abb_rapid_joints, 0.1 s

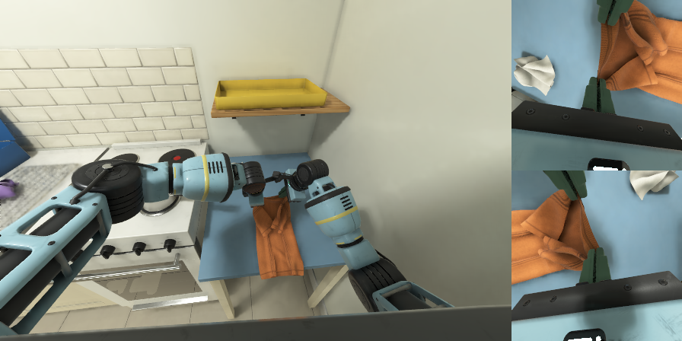R joints 42 8 -20 89 27 -90 -74, 560 -132 931, 37 29 -88, 91 6 41, 2. L joints 92 6 -105 75 64 -60 -8, 547 -35 930, 40 -12 -91, -91 -5 -40, 3. Torso joints 514. Base. Head -3 40. Camera 101 -4 1449, 76 -4 -64, -5 -100 0
T_ROB_R: MoveAbsJ [41.9,8.2,-19.5,88.7,27.4,-90.4,-73.7], vmax, fine, tool0;
T_ROB_R: g_MoveTo 1.8;
T_ROB_L: MoveAbsJ [91.6,5.9,-105.1,75.3,64.2,-60.0,-8.3], vmax, fine, tool0;
T_ROB_L: g_MoveTo 2.8;
Set_torso [514.2];
Set_base [0.0,0.0,0.0];
Set_head [-2.8,40.1];

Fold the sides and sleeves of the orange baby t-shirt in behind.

T_ROB_R: MoveAbsJ [40.0,8.2,-20.2,92.5,26.9,-91.7,-72.1], vmax, fine, tool0;
T_ROB_R: g_MoveTo 0.0;
T_ROB_L: MoveAbsJ [91.9,8.0,-105.5,80.7,62.1,-61.3,-4.3], vmax, fine, tool0;
T_ROB_L: g_MoveTo 0.0;
Set_base [14.1,-3.5,-0.3];
